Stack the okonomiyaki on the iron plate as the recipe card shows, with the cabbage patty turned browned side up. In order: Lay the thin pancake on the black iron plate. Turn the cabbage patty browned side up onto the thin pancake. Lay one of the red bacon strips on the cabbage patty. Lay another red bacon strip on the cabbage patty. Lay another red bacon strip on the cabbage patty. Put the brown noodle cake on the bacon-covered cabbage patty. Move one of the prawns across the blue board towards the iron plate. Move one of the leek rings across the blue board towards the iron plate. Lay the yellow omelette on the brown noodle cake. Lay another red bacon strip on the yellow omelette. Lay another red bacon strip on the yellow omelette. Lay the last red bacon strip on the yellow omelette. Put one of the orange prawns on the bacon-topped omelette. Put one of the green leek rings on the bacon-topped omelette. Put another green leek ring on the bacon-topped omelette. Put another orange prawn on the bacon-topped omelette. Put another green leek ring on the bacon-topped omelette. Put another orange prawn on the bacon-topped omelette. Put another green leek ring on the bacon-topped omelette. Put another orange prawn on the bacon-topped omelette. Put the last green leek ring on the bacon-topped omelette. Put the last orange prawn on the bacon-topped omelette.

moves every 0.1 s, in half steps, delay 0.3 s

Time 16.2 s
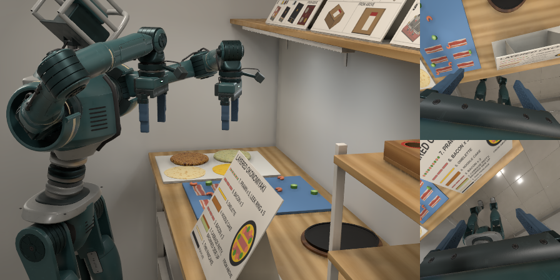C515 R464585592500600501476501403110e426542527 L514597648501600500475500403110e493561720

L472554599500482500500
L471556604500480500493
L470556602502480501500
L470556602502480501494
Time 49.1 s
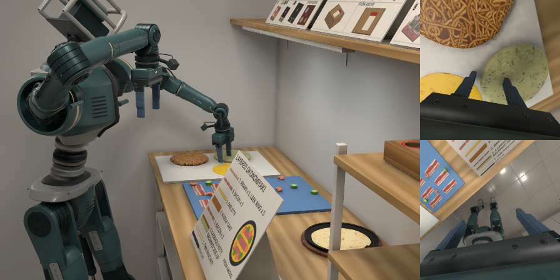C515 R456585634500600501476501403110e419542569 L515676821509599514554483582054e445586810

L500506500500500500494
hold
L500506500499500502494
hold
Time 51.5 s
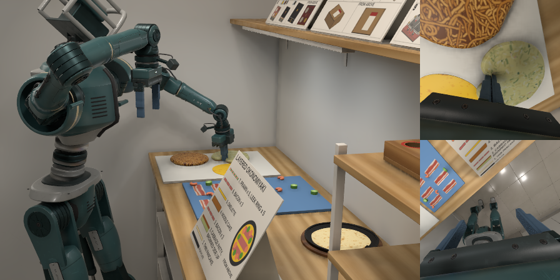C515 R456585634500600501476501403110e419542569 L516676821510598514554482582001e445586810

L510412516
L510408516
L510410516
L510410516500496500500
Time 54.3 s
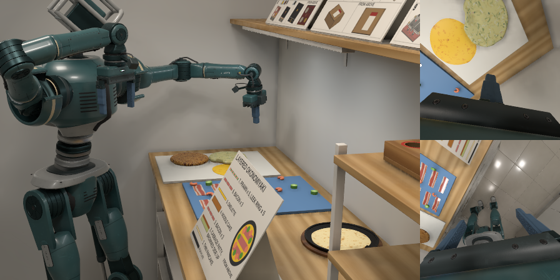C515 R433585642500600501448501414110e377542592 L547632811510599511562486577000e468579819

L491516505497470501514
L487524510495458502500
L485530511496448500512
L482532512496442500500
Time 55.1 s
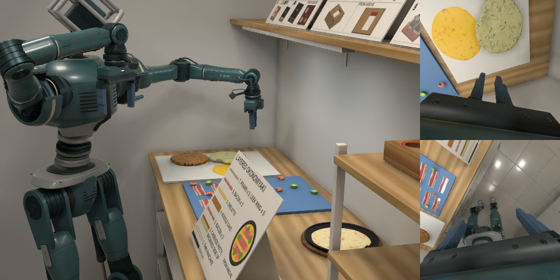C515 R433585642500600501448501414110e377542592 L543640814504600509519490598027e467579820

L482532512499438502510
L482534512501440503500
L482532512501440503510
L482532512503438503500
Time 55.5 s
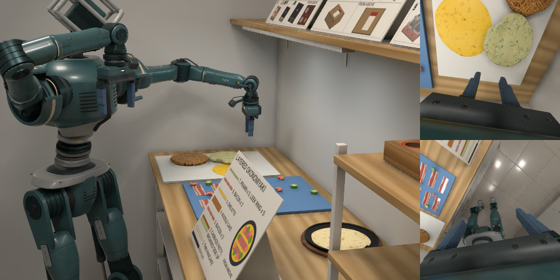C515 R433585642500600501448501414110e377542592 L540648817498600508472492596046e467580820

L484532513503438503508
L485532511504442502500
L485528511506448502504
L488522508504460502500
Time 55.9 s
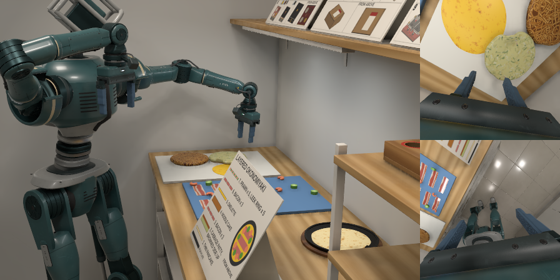C515 R433585642500600501448501414110e377542592 L536655820492599507432489572065e468581819

L491516505501472503500
L495508502501486503500
L498502499502496501500
L500500500
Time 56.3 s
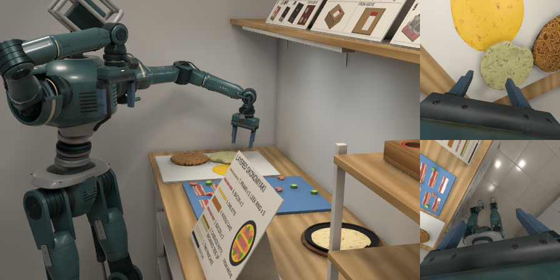C515 R433585642500600501448501414110e377542592 L533661822488599506411487544072e469582819

hold
L500504500498500499496
L500526500499500497500
L500548500499500497500
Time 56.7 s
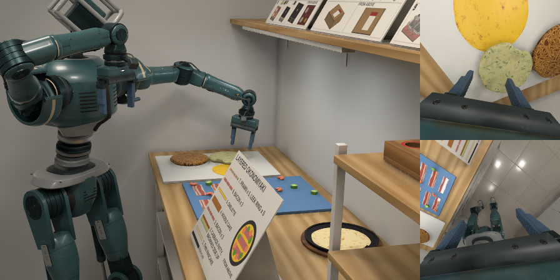C515 R433585642500600501448501414110e377542592 L532661822487599506409486540072e469582818

L501558498499500497500
L502556501499500497500
L500542500499500497500
L500526500499500497493
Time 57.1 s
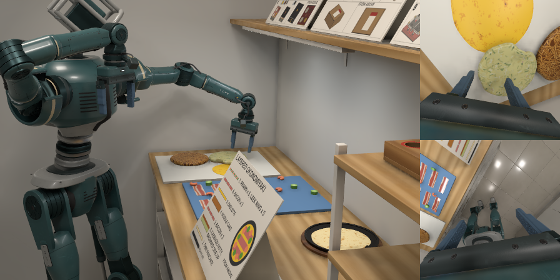C515 R433585642500600501448501414110e377542592 L532668822488599505409487540068e471584817

L495514502
L490510504500500500493
L487508505500500500493
L486508507500500500493
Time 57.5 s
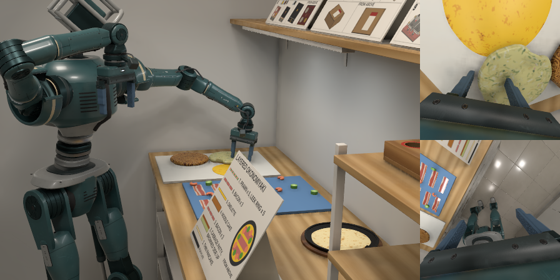C515 R433585642500600501448501414110e377542592 L532676822490599504409489540061e472586816

L484510506500502500493
L484510506500502500493
L484510508500500500493
L484510508500500500493
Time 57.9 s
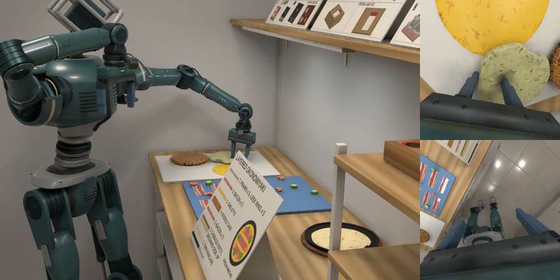C515 R433585642500600501448501414110e377542592 L530677823490599505409489539047e470585817

L482512508
L482512508500500500493
L484512506
L491512505499500502493
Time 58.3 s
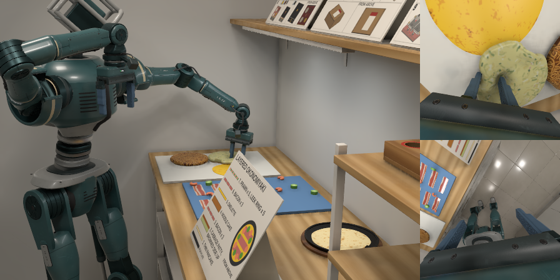C515 R433585642500600501448501414110e377542592 L527677824491599505409490540037e468583819

hold
L495510502501502503493
hold
L497510501500500500493
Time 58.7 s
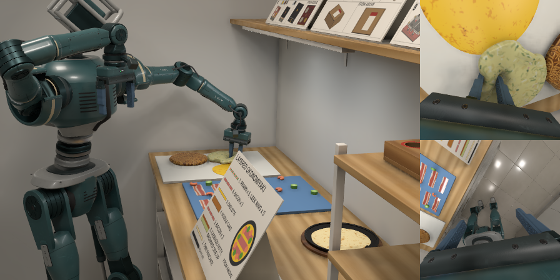C515 R433585642500600501448501414110e377542592 L526677825491599504409490539025e468583819

hold
L500510500500500500494
L501510498
L502510496500502500497
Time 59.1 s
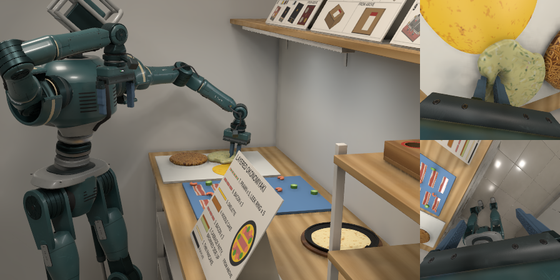C515 R433585642500600501448501414110e377542592 L525677825490599504409489539014e467583819

hold
L502510496498500499497
hold
hold
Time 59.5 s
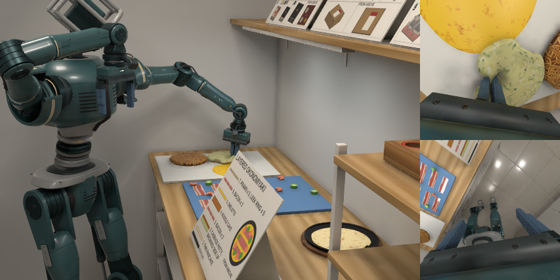C515 R433585642500600501448501414110e377542592 L525677825489599505409488539005e468583819

L501496498
L498484499
L496474500
L495464502
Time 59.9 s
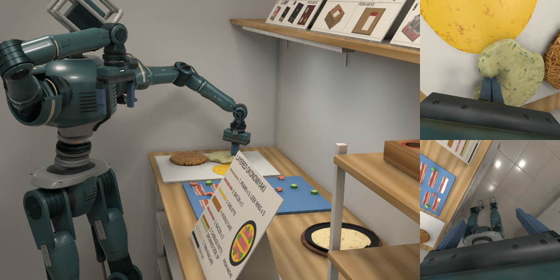C515 R433585642500600501448501414110e377542592 L525677825490599505409488539001e467582820

L492458503
L491454505
L491450505e473484517
L490450504e471488518
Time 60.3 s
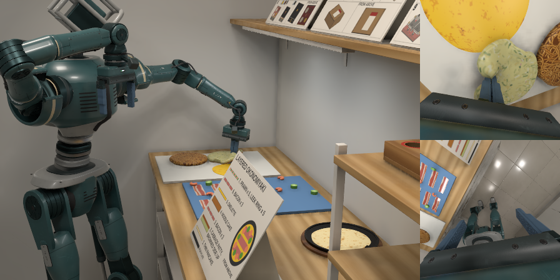C515 R433585642500600501448501414110e377542592 L524671826490599504409489539001e464579822

L488448504500502500500
L490448504
L488450502499504502500
L490448498499508502500
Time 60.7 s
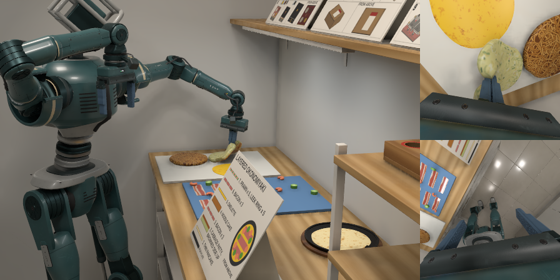C515 R433585642500600501448501414110e377542592 L522660827490599504409489540001e457575826

L493446495500512500500
L494448493500514500500
L495448491500516500500
L496448490500518500500
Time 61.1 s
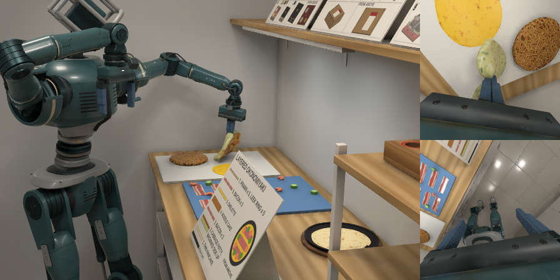C515 R433585642500600501448501414110e377542592 L519649827490599505411489544001e452572828

L496454490499518502500
L497464492499514502500
L499480497
L500494500500502500500
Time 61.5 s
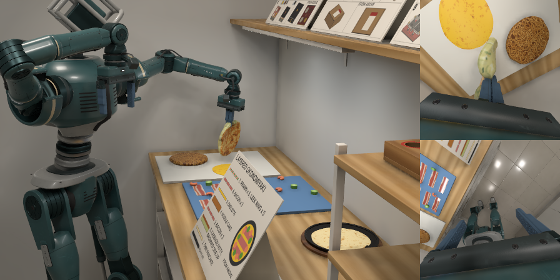C515 R433585642500600501448501414110e377542592 L518638825491599506417489555001e449570829

L500498500
hold
hold
hold
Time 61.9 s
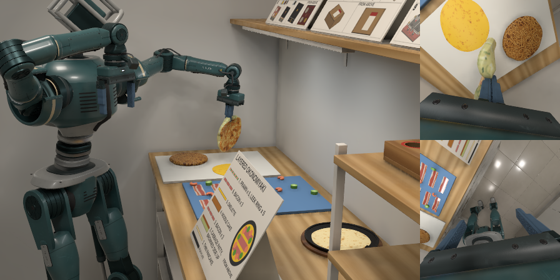C515 R433585642500600501448501414110e377542592 L518634824491599506420489559001e449570829

hold
hold
hold
hold
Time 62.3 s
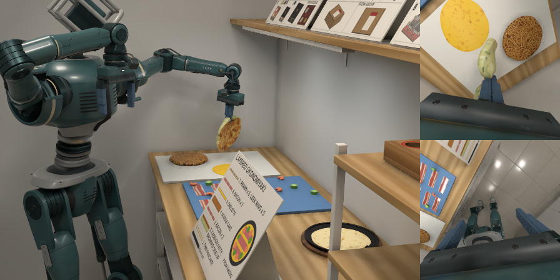C515 R433585642500600501448501414110e377542592 L518634824491599506420489559001e449570829

hold
hold
hold
hold
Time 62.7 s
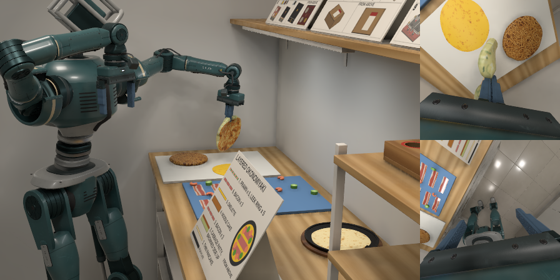C515 R433585642500600501448501414110e377542592 L518634824491599506420489559001e449570829

hold
hold
hold
hold
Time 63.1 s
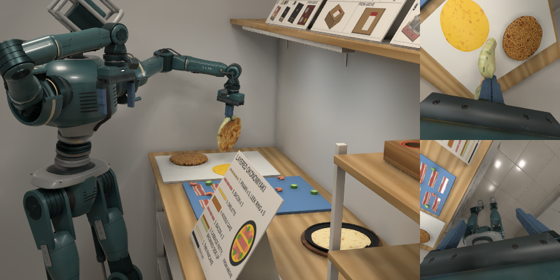C515 R433585642500600501448501414110e377542592 L518634824491599506420489559001e449570829

hold
hold
hold
hold
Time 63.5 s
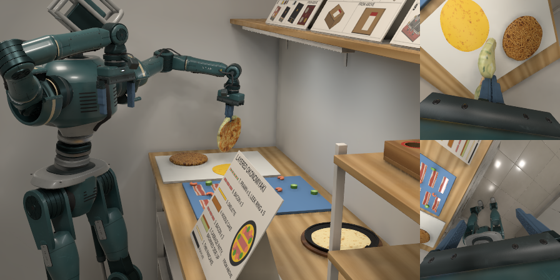C515 R433585642500600501448501414110e377542592 L518634824491599506420489559001e449570829

hold
hold
hold
B501499499
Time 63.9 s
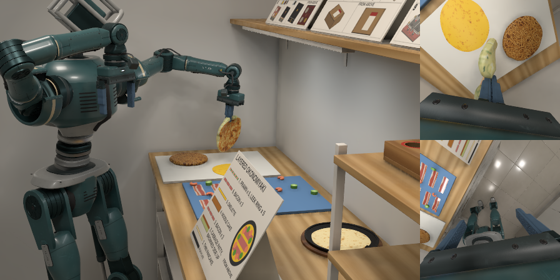C515 R433585642500600501448501414110e377542592 L518634824491599506420489559001e449570829

B506496496
B513491490
B520485484
B526479478
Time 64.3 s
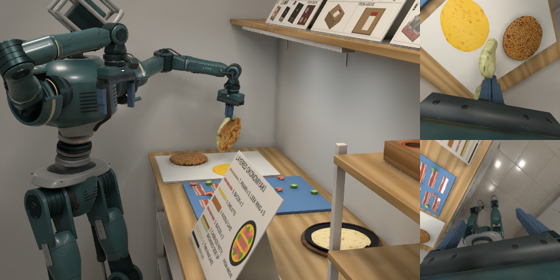C515 R433585642500600501448501415110e377542591 L518634824491599506420489559001e450570827

B532475474
B537471470
B542468466
B545465463
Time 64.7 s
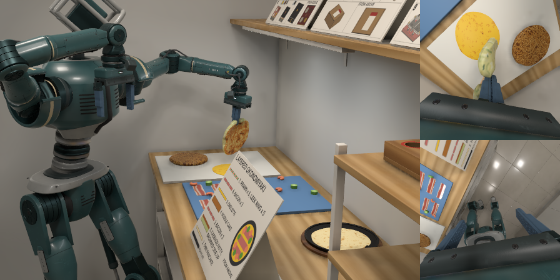C515 R433585628500600501443500418110e374542578 L528634805491599507424489564001e462570810

B546464461
B546463461
L498498500 B546463461
B546464462
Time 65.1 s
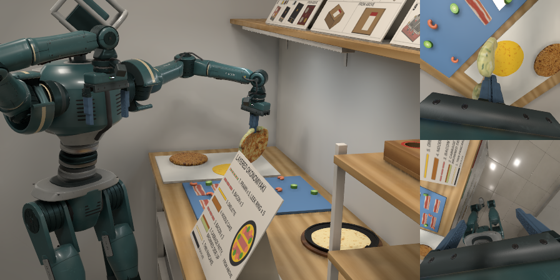C515 R432585600500600501435501424110e367542556 L545634766492599508431489572001e480570777

B544466464
B540469467
B535473471
B530477475
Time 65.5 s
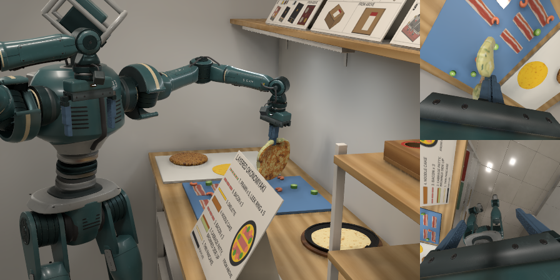C515 R426585570500600501426501432110e357542535 L559634721493599509440489579001e495570740

B524481480
B518486485
B511492491
hold
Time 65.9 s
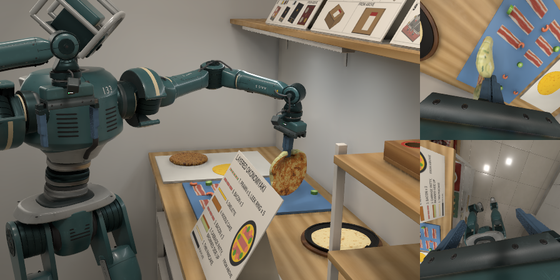C515 R420585549500600501421501439110e349542521 L565634687494599509447489584001e503570715

hold
hold
hold
hold
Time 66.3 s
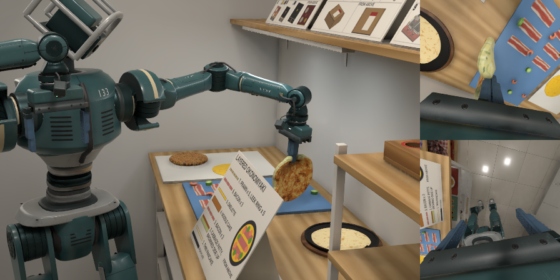C515 R418585544500600501419501441110e347542518 L566634679494599510449489585001e504570710

hold
hold
hold
hold
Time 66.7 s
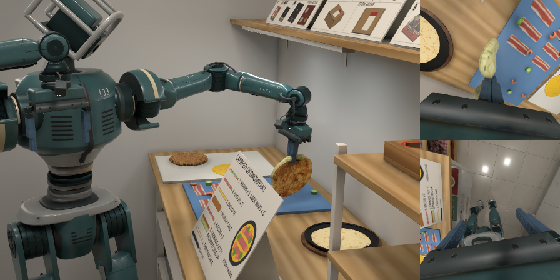C515 R418585544500600501419501441110e347542518 L566634679494599509449489585001e504570710

hold
hold
L502498496
L508498478496502498500
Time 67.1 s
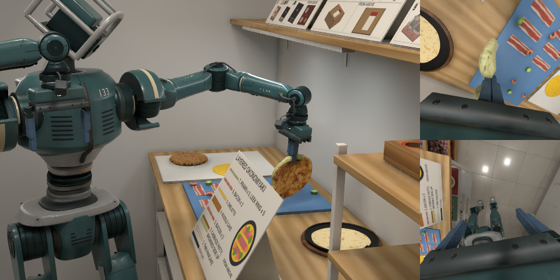C515 R418585544500600501419501441110e347542518 L566634679494599509449489585001e504570710

L518500458492504496500
L526500442490506492500
L530502432488506492500
L530502428486506492500
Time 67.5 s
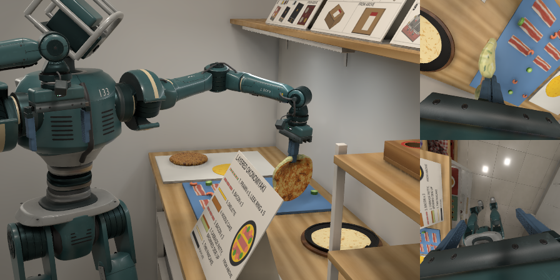C515 R418585544500600501419501441110e347542518 L567634676495600507450491586001e506571708

L530500428486508490500
L530500430488508490500
L530500428488508490500
L530500428488506490500
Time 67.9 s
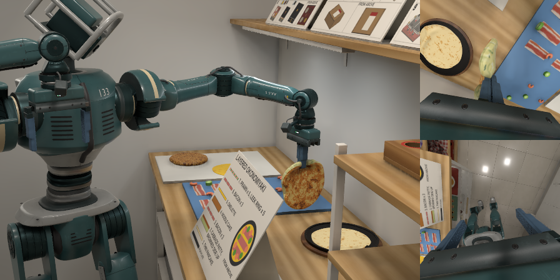C515 R418585544500600501419501441110e347542518 L574635661501600498454502589001e512574703

L532500428486506490500
L532500428486508490500
L530500428488508490500
L530498428488506490500
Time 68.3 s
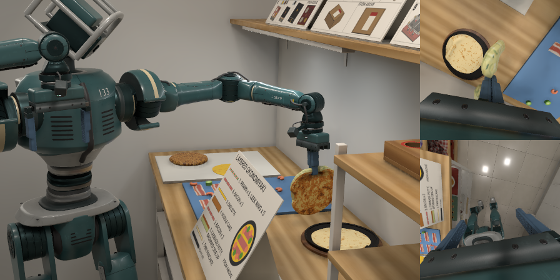C515 R418585544500600501419501441110e347542518 L581635645508599489459514590001e517578695

L530498428488506490500
L530500430488506490500
L530500430488506488500
L530498428488506488500e516506458
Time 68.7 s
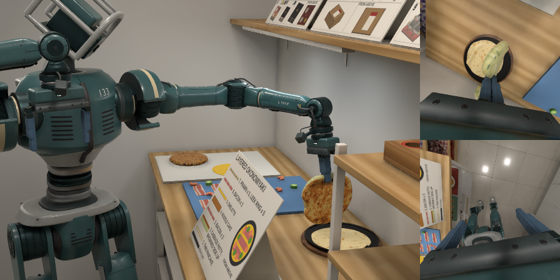C515 R418585544500600501419501441110e347542518 L588636629514597479466525591001e522582686

L530498428488508488500e516506454
L530500430486508488500
L526510440486506488500
L516522468482504490500
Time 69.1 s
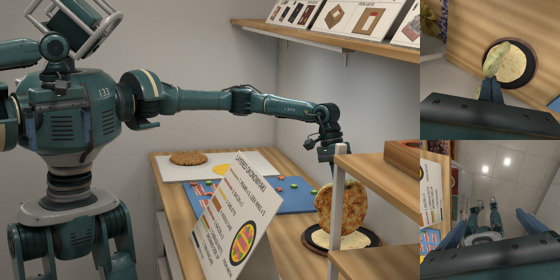C515 R418585544500600501419501441110e347543518 L595636613520593470473535589001e526585676

L504532502480502492500
L496532526478502492500
L490526538478502494500
L488522542480502496500
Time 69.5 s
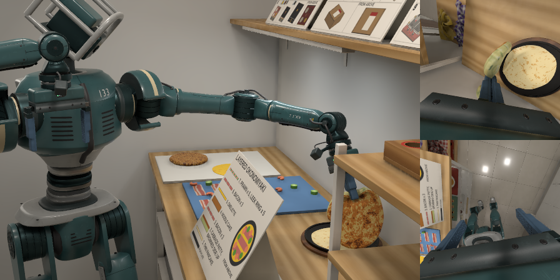C515 R418585544500600501419501441110e347543518 L599640603526587458480548586001e526588674

L490520542482502498500
L490522540482502498500
L490524540484504500500
L490526540486504500500
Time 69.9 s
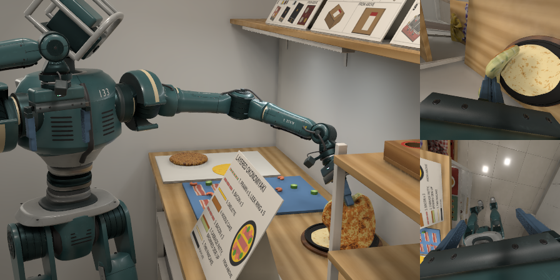C515 R418585544500600501419501441110e347543518 L598646611528578445483561577001e522587685

L490528540486502500500
L492530538486502502500
L494532534488504502500
L494534530488504502500
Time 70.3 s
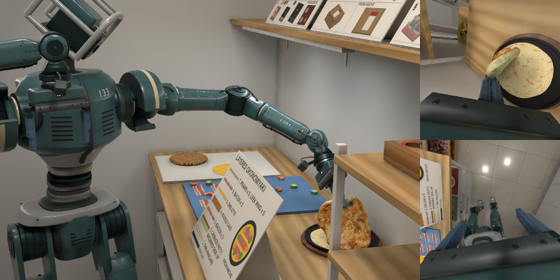C515 R418585544500600501419501441110e347543518 L596652620527571435485570570001e519586691

L494534528488502502500
L494532524490502502500
L496530518494502502500
L498528514496502504500
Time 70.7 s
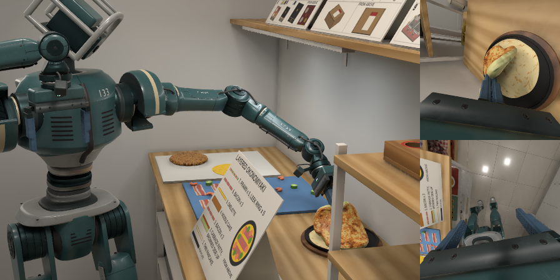C515 R418585544500600501419501441110e347543518 L594659627525565428485576563001e519588691

L498526512498502504500
L498524510
L498522508500502502500
L498514504
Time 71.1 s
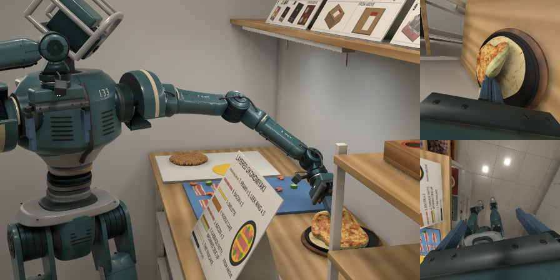C515 R418585544500600501419501441110e347543518 L594666631523562425484578560001e519593689

L500506502500500502500
hold
hold
L500498500500500500516
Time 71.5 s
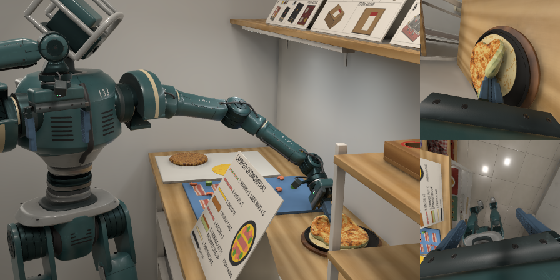C515 R418585544500600501419501441110e347543518 L594670633521562424484578560001e519596687

L500496500500500500533
hold
L500496500500500500520
hold
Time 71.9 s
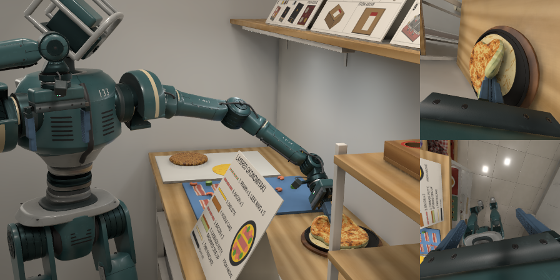C515 R418585544500600501419501441110e347543518 L594670633521562424483578560010e519596687

hold
hold
L500498502
L496492516
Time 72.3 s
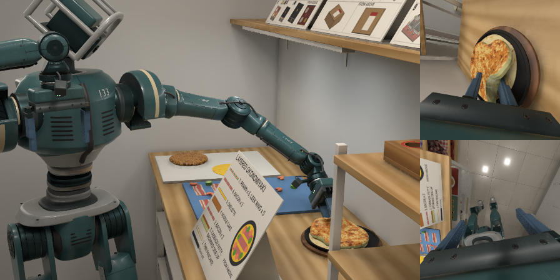C515 R418585544500600501419501441110e347543518 L593669633521562424483578560035e519596687

L490484534500500500504
L488480542
L486480542502502500505
L478476544508504498500
L466468550516506496500
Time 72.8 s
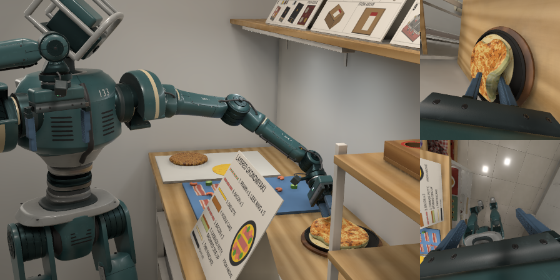C515 R418585544500600501419501441110e347543518 L592667638521562425483578560039e518591691

L454460554526512494500
L444458552532516494504
L448462544530516496500
L460472534524514496500
